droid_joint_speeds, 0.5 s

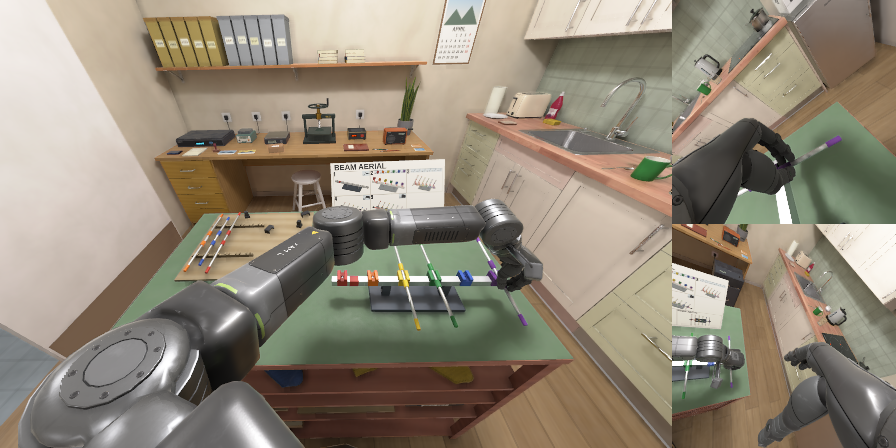R joints 130 28 -72 81 -92 109 -127, 444 -132 519, 0 0 -100, 100 0 0, 96, tips 15 -12 123, 21 106 124, 4 106 125, -13 107 122, -28 104 102. L joints 81 10 -79 65 71 -56 5, 602 -56 96, 5 2 -100, -65 76 -2, 5, tips 15 -37 124, 23 -55 126, 7 -58 125, -10 -42 59, -21 -40 54. Torso joints 312. Base. Head 38 36. Camera 74 53 557, 62 50 -61, 62 -79 -2

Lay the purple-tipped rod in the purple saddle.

[0.00, 0.00, 0.00, 0.01, 0.00, 0.00, 0.00, 0.00, 0.000, 0.000, 0.000, 0.000, 0.000, 0.000, 0.000, 0.000, 0.000, 0.000, 0.000, 0.000, 0.000, 0.000, 0.000, 0.05, 0.00, 0.02, 0.04, 0.01, -0.06, 0.03, 1.00, -0.001, 0.008, 0.003, 0.000, -0.001, 0.001, -0.001, -0.001, 0.001, 0.000, -0.001, -0.002, 0.000, -0.001, -0.005, 0.000, 0.000, 0.000, 0.000, 0.00, 0.00]
